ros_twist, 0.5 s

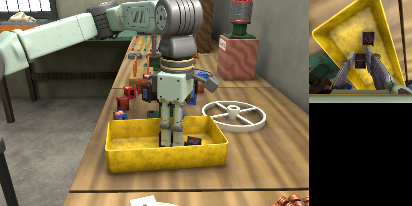R 687 -19 38, 0 0 -100, -26 -97 0, 29. Base. Camera 708 -534 328, -12 92 -38, 99 12 -1

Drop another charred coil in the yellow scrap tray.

twist: {linear: {x: 0.000, y: 0.000, z: -0.001}, angular: {x: 0.00, y: 0.00, z: 0.00}}
gripper: {position: 0.040}
cmd_vel: {linear: {x: 0.000, y: 0.000}, angular: {z: 0.000}}
